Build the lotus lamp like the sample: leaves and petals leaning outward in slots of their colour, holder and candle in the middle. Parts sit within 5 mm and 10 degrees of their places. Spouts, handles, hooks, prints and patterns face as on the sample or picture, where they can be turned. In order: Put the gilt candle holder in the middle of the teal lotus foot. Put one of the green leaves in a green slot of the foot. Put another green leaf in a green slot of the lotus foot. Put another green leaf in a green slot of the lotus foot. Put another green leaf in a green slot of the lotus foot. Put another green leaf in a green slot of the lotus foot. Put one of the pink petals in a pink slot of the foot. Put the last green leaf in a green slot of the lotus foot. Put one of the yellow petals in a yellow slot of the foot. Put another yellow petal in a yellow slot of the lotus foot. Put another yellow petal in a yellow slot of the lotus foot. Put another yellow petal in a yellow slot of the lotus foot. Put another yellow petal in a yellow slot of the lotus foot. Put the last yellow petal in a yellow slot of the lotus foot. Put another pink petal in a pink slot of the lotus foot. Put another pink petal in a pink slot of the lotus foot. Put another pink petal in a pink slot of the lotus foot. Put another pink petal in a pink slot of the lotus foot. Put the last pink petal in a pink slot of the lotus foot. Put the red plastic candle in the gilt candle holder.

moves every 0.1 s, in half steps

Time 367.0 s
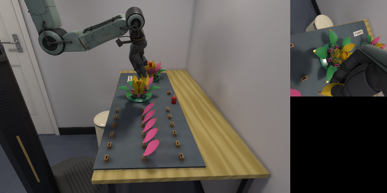C528 R497571443542590485459533585000t519547648i530563650m508564650r487552567e407530425

R461494574501450496500
R459494573501448496500
R457496573501448496500
R459498571501448496500
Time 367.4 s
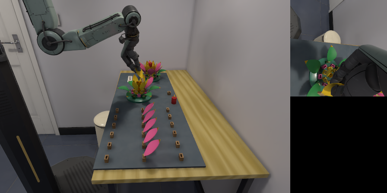C528 R488569460548588502431536563000t519547648i530563650m508564650r487551567e404530426

R457504569502448498500
R458510567502450500500
R452524556499452504500
R452536545497456505500
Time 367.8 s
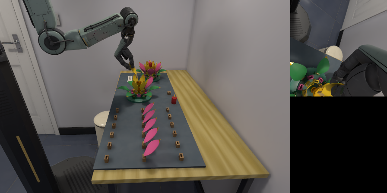C528 R478572475544588520413536533000t519547648i530563650m508564650r487551567e403530428

R469548531493460507500
R492556521490466508500
R512556513489472512500
R523550507491478513500
